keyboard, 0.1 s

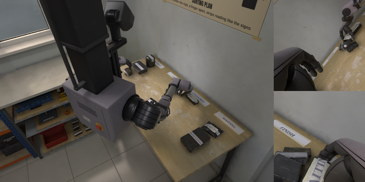R 275 1051 1151, -24 94 25, 72 0 69, 71, tips 15 5 125, 25 91 126, 5 90 125, -11 40 59, -27 38 54. L -164 851 1225, 21 95 23, -94 26 -23, 57, tips 15 -11 124, 24 -83 126, 5 -82 125, -14 -83 122, -36 -83 109. Base. Camera 1075, -6 66 75, 100 9 0

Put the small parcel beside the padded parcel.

R> r1 x15
